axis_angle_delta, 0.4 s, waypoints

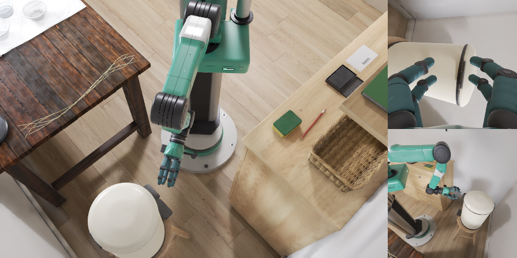R 551 -111 792, 93 -21 -31, 31 -7 95, 60, tips 18 -38 147, 18 38 146, -18 38 147, -18 -38 146. Camera 955 10 2080, -44 -2 -90, -4 100 0

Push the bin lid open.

position: 1.1 -1.0 0.3; rotation: 0.12 -0.41 -0.90 0.8; gripper: 6.0; thumb: 0.0 0.0 0.0; index: 0.0 0.0 0.0; middle: 0.0 0.0 0.0; ring: 0.0 0.0 0.0
